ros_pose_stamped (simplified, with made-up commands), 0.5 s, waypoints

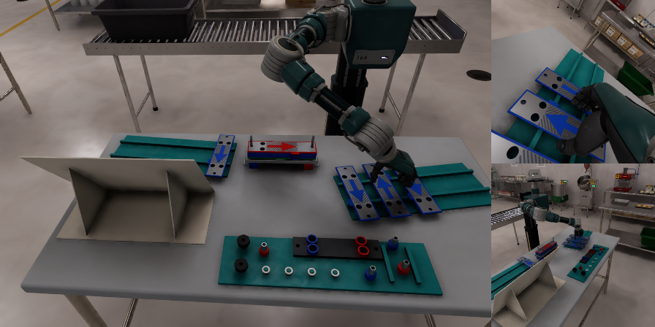R 522 11 63, -12 -4 -99, -18 98 -1, 68, tips 15 6 125, 21 88 125, 4 88 126, -12 89 122, -27 88 109. Base. Camera 1254 -326 751, -75 -8 -66, -7 100 -4
pose: {position: {x: 0.5225, y: 0.0109, z: 0.0625}, orientation: {x: 0.092, y: -0.994, z: 0.013, w: 0.062}}
gripper: {position: 0.0676}
thumb: {thumb_x: 0.0155, thumb_y: 0.0056, thumb_z: 0.1245}
index: {index_x: 0.0206, index_y: 0.0882, index_z: 0.1254}
middle: {middle_x: 0.0038, middle_y: 0.0881, middle_z: 0.1255}
ring: {ring_x: -0.0124, ring_y: 0.0885, ring_z: 0.1217}
little: {little_x: -0.0273, little_y: 0.0881, little_z: 0.1091}
base: {forward: 0.0000, left: 0.0000, turn_left: 0.000}

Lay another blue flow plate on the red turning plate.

pose: {position: {x: 0.5231, y: 0.0106, z: 0.0284}, orientation: {x: 0.092, y: -0.994, z: 0.013, w: 0.056}}
thumb: {thumb_x: 0.0155, thumb_y: 0.0055, thumb_z: 0.1245}
index: {index_x: 0.0205, index_y: 0.0888, index_z: 0.1254}
middle: {middle_x: 0.0038, middle_y: 0.0879, middle_z: 0.1255}
ring: {ring_x: -0.0123, ring_y: 0.0887, ring_z: 0.1217}
base: {forward: 0.0000, left: -0.0001, turn_left: 0.000}
